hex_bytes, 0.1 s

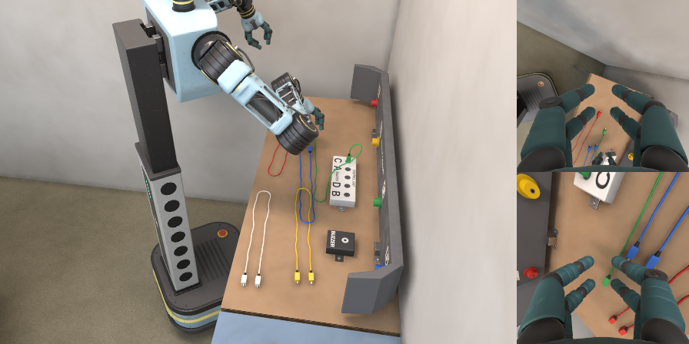R 184 974 1343, 51 85 11, -81 52 -28, 22, tips 19 -19 131, 19 19 131, -19 19 131, -19 -19 131. L 2 814 1704, 37 91 18, 89 -40 23, 22, tips 19 19 131, 19 -19 131, -19 -19 131, -19 19 131. Base. Camera 1062, -1 66 75, 100 2 0

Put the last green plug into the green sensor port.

7AC8188477567AF8F1CC9800800800800800800800800800800800800800800800800800800CD4800800800800800800800800800800800800800800800
